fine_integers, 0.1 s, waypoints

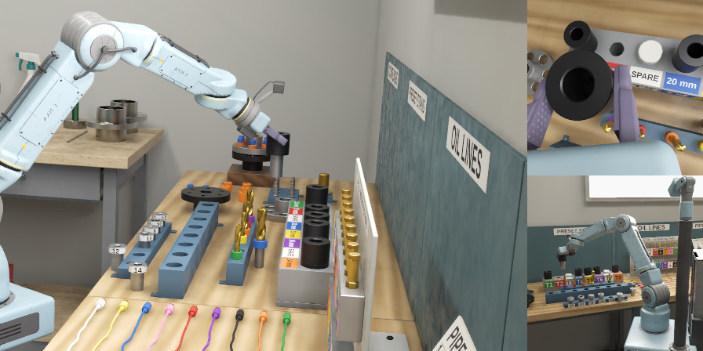R 666 -306 251, 64 -51 -58, -62 -78 1, 53. Base. Camera -975 -1392 563, 81 56 -20, 57 -82 6
66559,-30576,25072,24030,-8342,12397,5315,0,0,0

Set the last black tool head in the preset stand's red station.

70101,-34098,24376,25019,-6757,13035,4327,-25,-12,4
